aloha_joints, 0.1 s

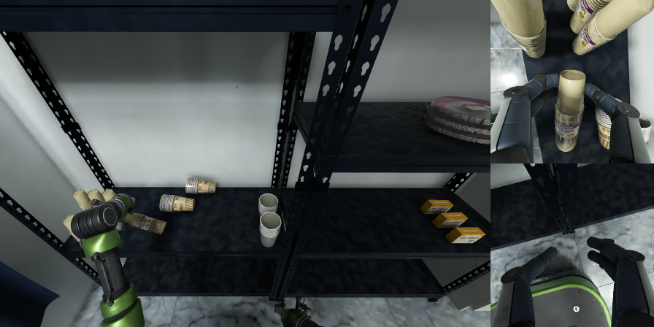R joints -3 -41 126 40 -53 76, 332 -172 432, 52 -12 -84, -18 -98 3, 44, tips 0 -31 145, 12 30 146, -12 31 146. L joints 27 10 125 17 -77 140, 553 452 680, 34 34 -88, 93 -21 29, 35, tips 0 25 145, 12 -26 146, -12 -28 147. Torso joints 258. Base. Head 0 38. Camera 118 1 1277, 79 0 -62, 0 -100 0
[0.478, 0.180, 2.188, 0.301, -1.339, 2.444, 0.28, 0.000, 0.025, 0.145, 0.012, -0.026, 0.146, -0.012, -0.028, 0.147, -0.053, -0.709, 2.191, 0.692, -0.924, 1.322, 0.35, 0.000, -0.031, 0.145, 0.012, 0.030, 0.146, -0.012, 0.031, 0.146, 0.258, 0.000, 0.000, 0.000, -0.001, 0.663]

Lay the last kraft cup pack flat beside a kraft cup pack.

[0.496, 0.147, 2.214, 0.381, -1.253, 2.231, 0.16, 0.000, 0.011, 0.141, 0.012, -0.014, 0.143, -0.012, -0.015, 0.143, -0.053, -0.709, 2.191, 0.692, -0.924, 1.322, 0.35, 0.000, -0.031, 0.145, 0.012, 0.029, 0.146, -0.012, 0.031, 0.146, 0.258, 0.000, 0.000, 0.000, -0.001, 0.664]
